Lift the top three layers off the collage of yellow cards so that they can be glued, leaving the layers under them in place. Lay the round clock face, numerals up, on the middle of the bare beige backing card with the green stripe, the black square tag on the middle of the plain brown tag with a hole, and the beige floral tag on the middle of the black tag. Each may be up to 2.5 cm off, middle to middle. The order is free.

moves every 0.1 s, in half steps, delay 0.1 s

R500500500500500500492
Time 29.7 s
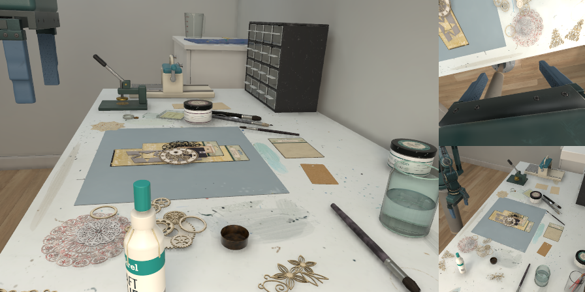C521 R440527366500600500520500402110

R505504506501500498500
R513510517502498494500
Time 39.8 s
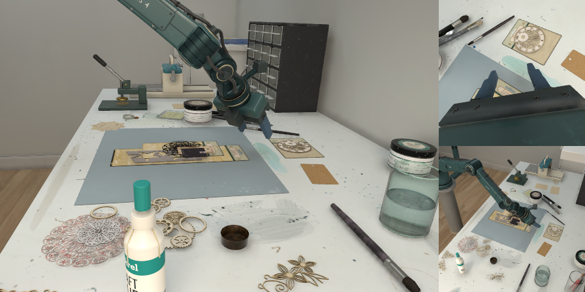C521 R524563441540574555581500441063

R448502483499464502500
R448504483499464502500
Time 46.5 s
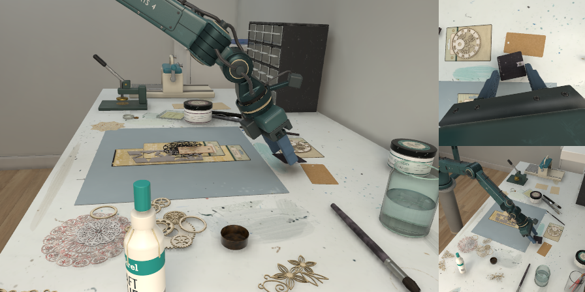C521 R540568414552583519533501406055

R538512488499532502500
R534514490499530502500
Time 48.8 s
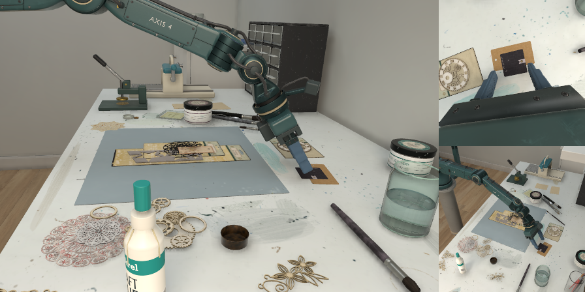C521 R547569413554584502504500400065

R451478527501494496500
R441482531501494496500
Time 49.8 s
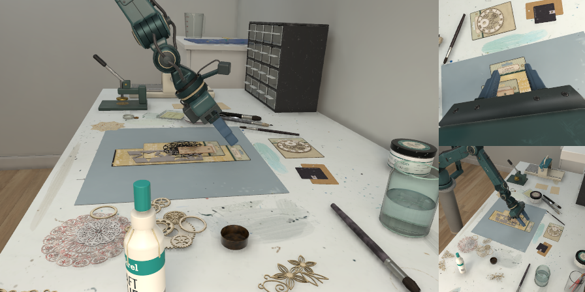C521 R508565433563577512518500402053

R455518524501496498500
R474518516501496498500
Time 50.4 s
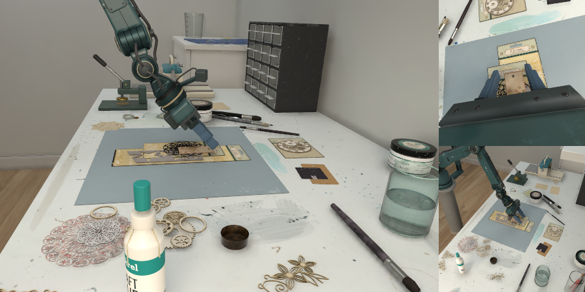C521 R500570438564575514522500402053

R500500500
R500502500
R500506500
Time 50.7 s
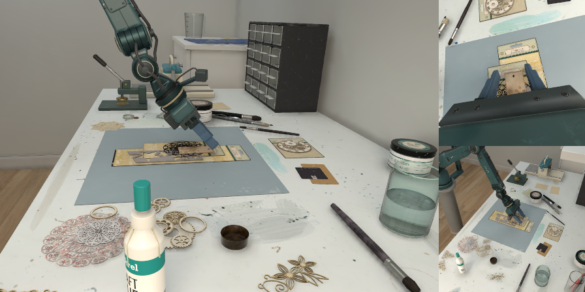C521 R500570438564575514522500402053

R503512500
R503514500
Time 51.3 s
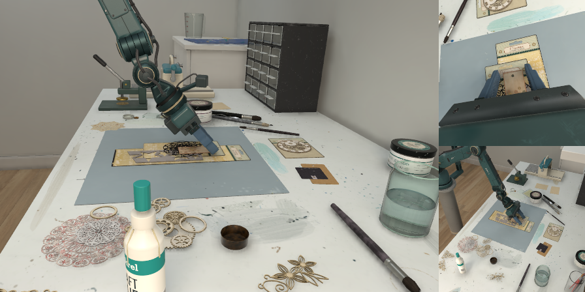C521 R500573438564575514522500402053

hold
R500500500500500500497
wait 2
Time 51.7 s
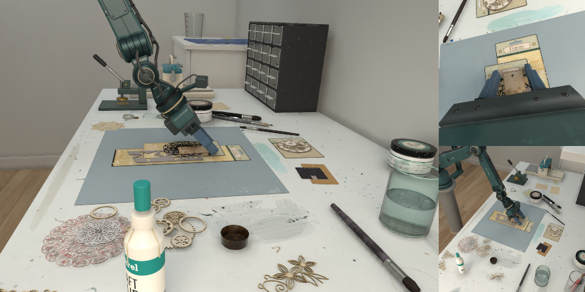C521 R500573438564575514522500402053

R500500500500500500496
hold
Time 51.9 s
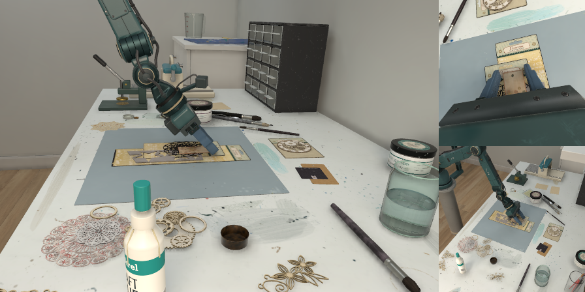C521 R500573438564575514522500402050

R500500500500500500497
hold
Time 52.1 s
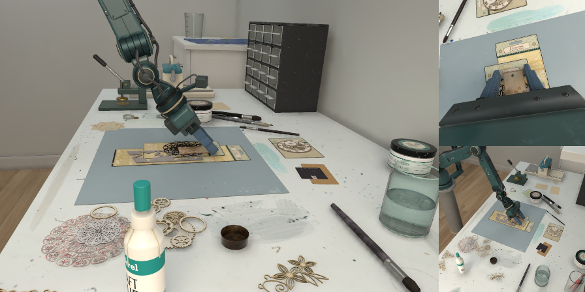C521 R500573438564575514522500402049

R500500500500500500497
hold
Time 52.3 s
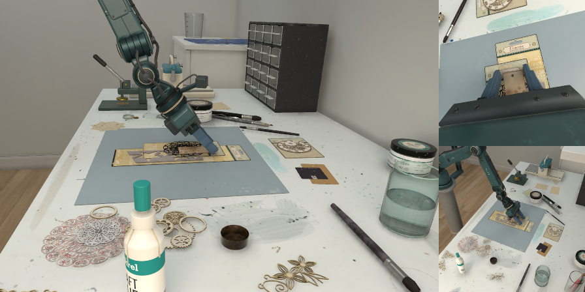C521 R500573438564575514522500402046

R500500500500500500497
hold
R500496500
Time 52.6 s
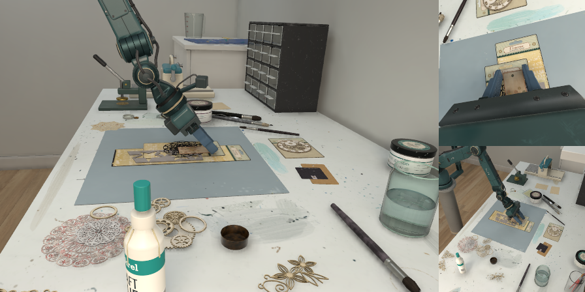C521 R500573438564575514522500402043

R500492500500500500496
R500486500500500500509
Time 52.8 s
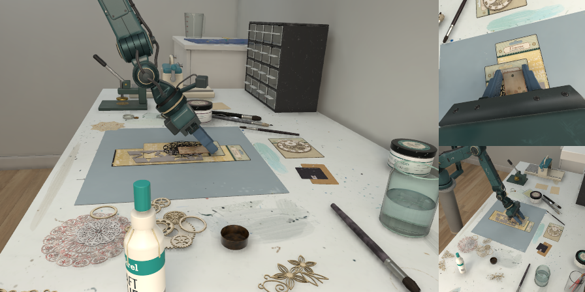C521 R500573438564575514522500402043

R500480500
R500478500
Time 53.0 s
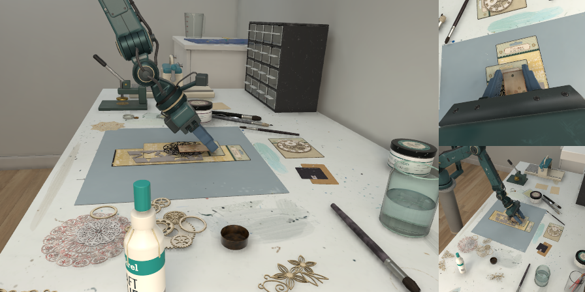C521 R500571438564575514522500402042

R500478500
R500486500
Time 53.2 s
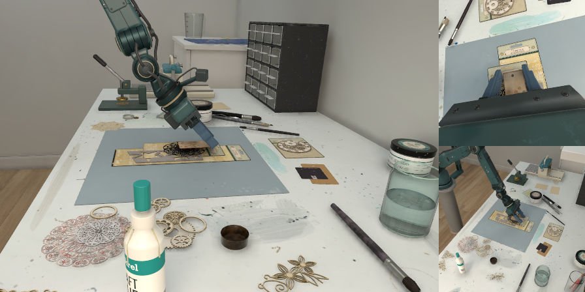C521 R500569438564575514522500402042

R500494500
hold
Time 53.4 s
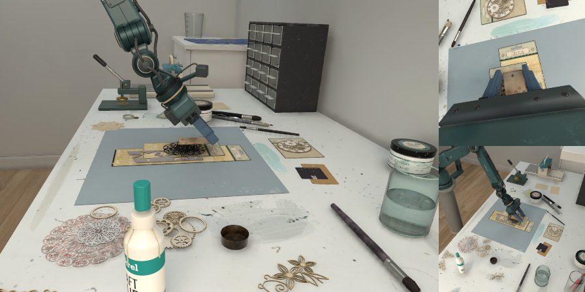C521 R500567438564575514522500402043

hold
hold
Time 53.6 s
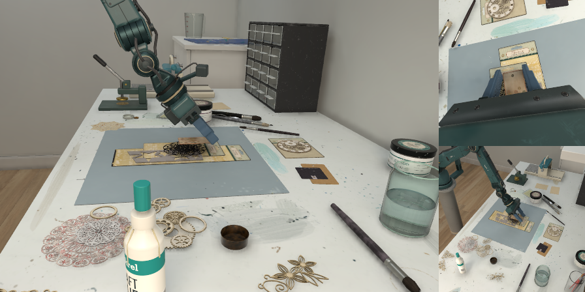C521 R500567438564575514522500402043

hold
R508496496
R523492489500502500500
R545490478501504498500
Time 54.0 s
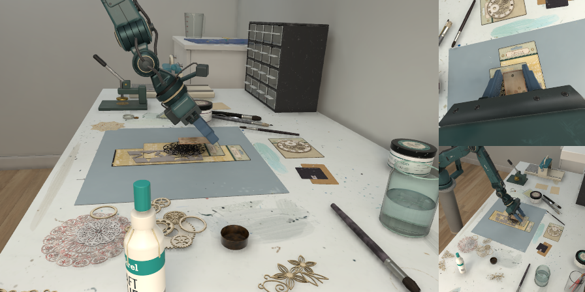C521 R501567438564575514522500402043

R567490469501506496500
R581494462501508496500
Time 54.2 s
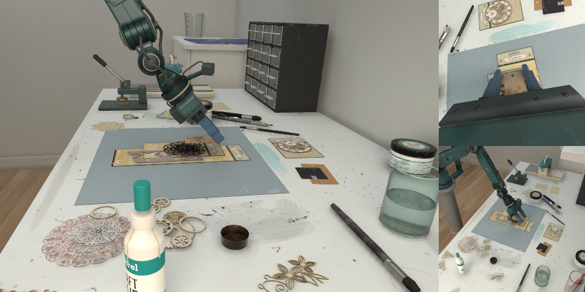C521 R505566436565575514520500402043

R591496460501508496500
R593498456501508496500
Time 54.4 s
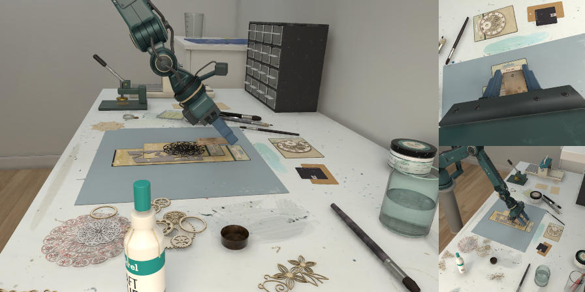C521 R513565432566574512518500402043

R592500458499508494500
R590504457500508493500
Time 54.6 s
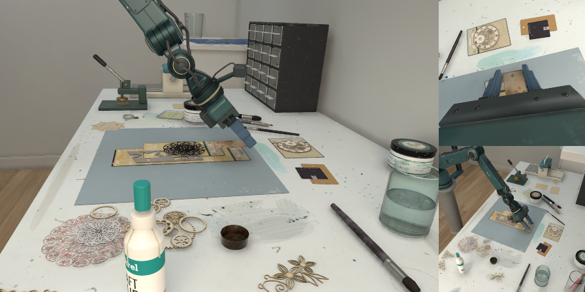C521 R524565428567573510515500401043

R589506458502508494500
R586508459501508496500
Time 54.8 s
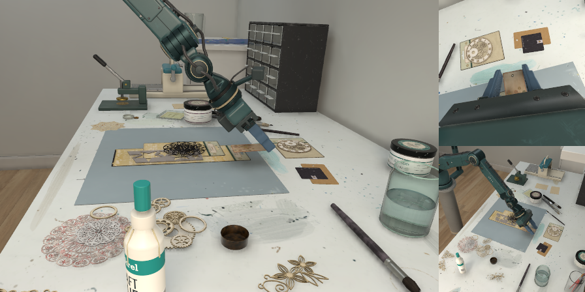C521 R533565423569572508512500401043

R584512462501508496500
R576516466501508496500
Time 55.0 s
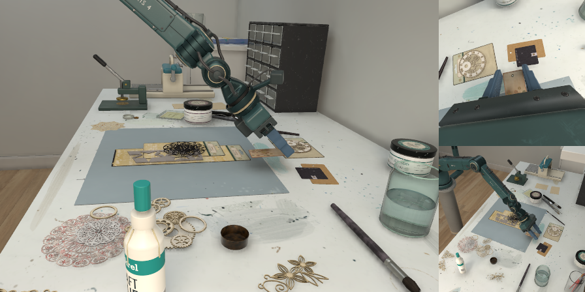C521 R543566419570571506509500400043

R565516471499506494500
R552518476
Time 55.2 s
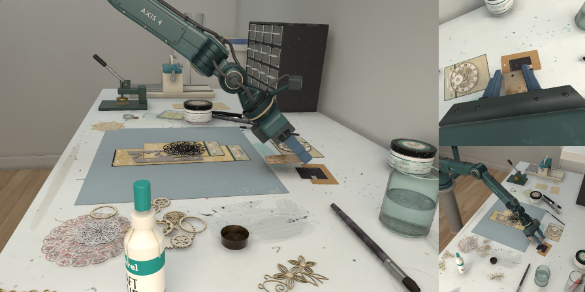C521 R551568415571570505506501400043

R538522481500504497500
R523520492
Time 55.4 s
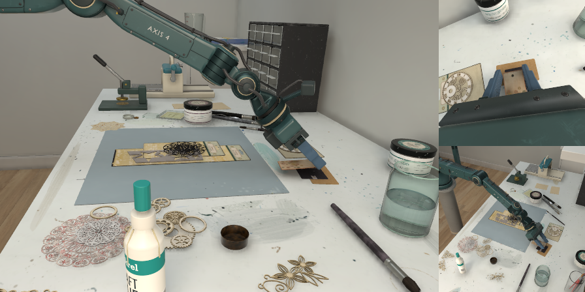C521 R557569412572569503505500400043

R510516497
R504508498
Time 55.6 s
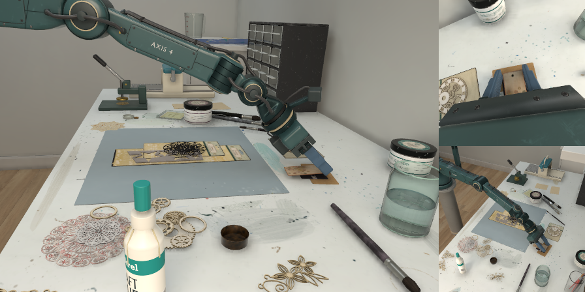C521 R560572411573568502503500400043

hold
hold
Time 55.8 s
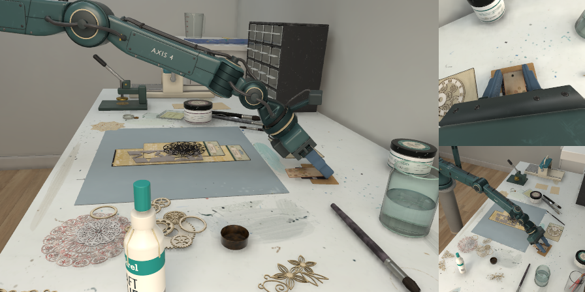C521 R560573411573568502503500400043

hold
R499502502500500500506
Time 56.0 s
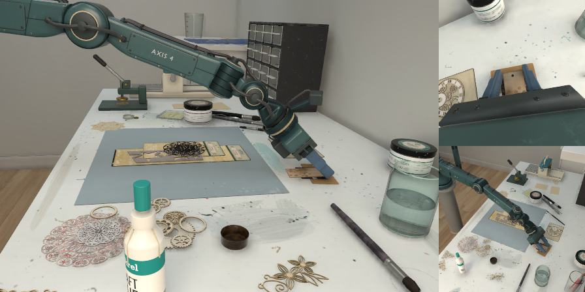C521 R560573411573568502503500400043

R499502502500500500515
hold
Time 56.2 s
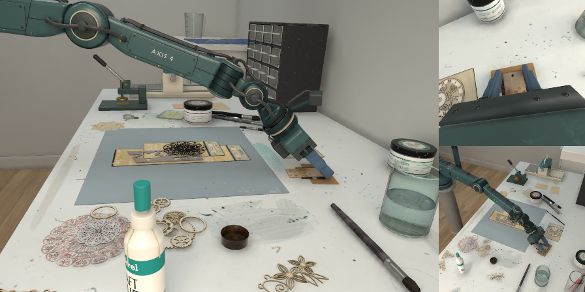C521 R560573411573568502503500400043

hold
hold
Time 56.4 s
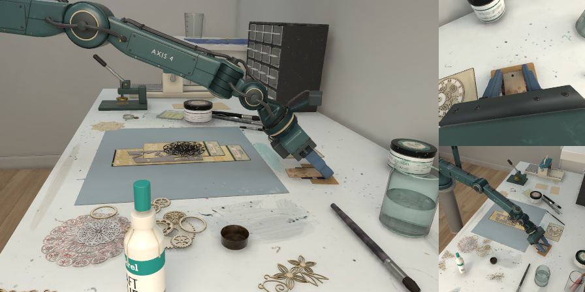C521 R560573411573568502503500400043

hold
hold
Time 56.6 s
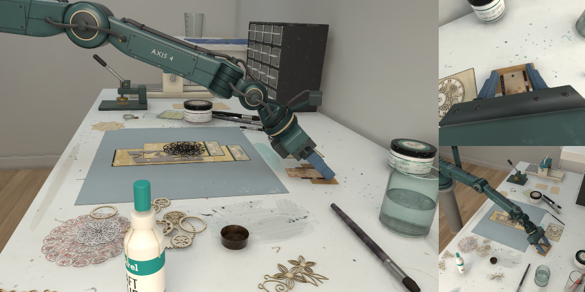C521 R560573411573568502503500400058

hold
R500490500
R497478500
R488458499501500506500
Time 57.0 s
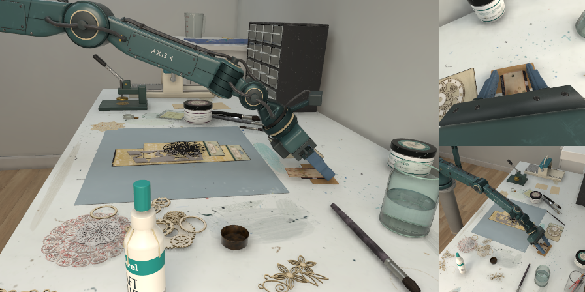C521 R560572411573568502503500400058

R477444498501500513500
R467432498500500517500
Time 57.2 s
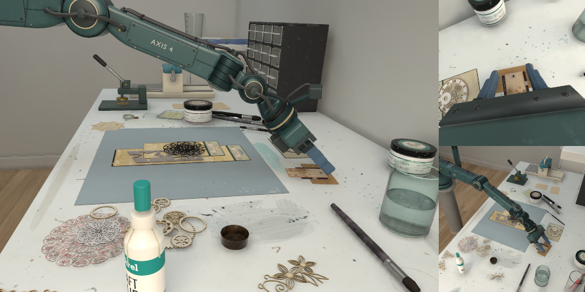C521 R559569411572569503503500400058

R458434500499500522500
R454438499498500523500
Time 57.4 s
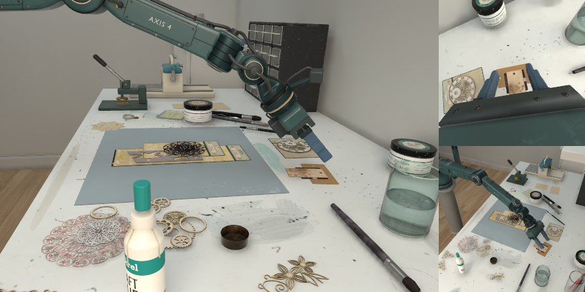C521 R556561411568573503503500400058

R456446500499500522500
R466462500500500517500
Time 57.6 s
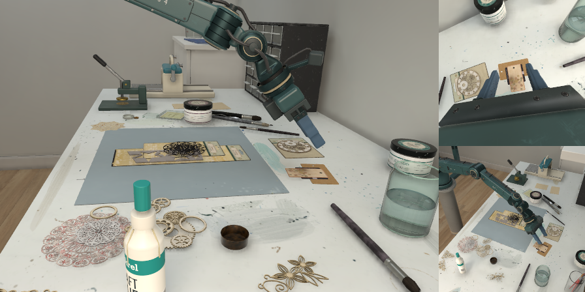C521 R551554411562579502503500400058

R478476499499500512500
R488490499
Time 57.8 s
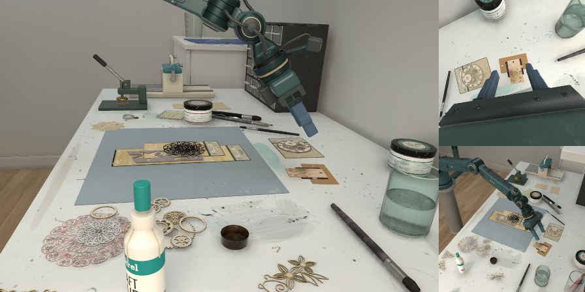C521 R547550411557582502503500400058

hold
hold
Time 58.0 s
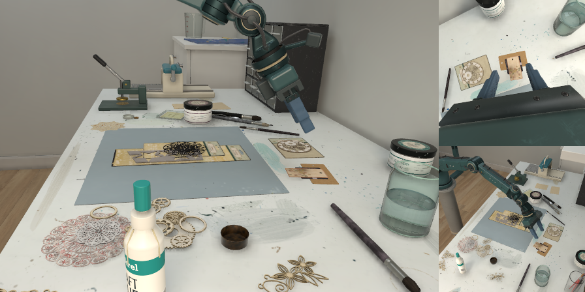C521 R546548410555584502503500400058

hold
hold
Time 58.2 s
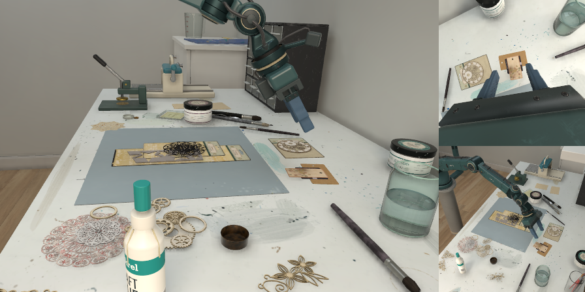C521 R545548411555584502503500400058

hold
hold
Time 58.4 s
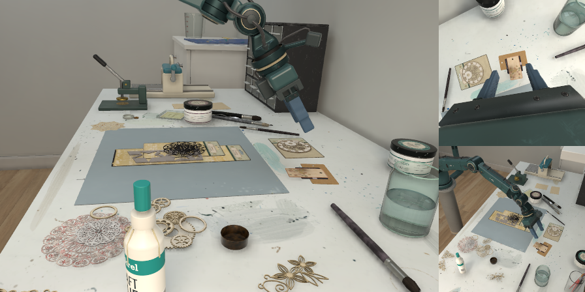C521 R546548411555584502503500400058

hold
hold
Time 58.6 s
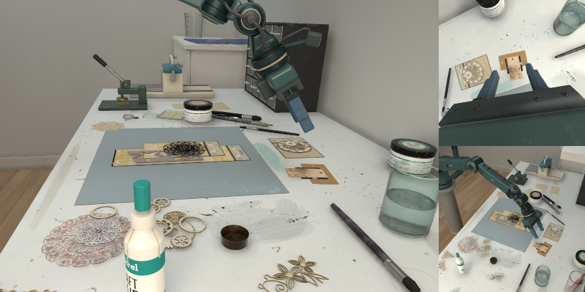C521 R546548411555584502503500400058

hold
hold
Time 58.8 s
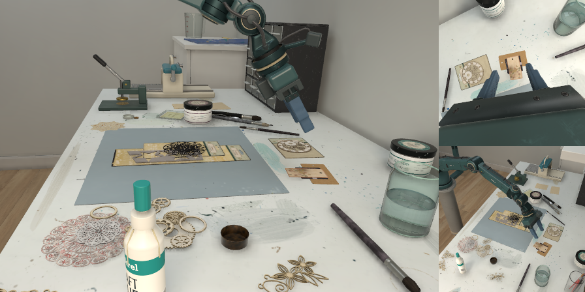C521 R546548411555584502503500400058

done
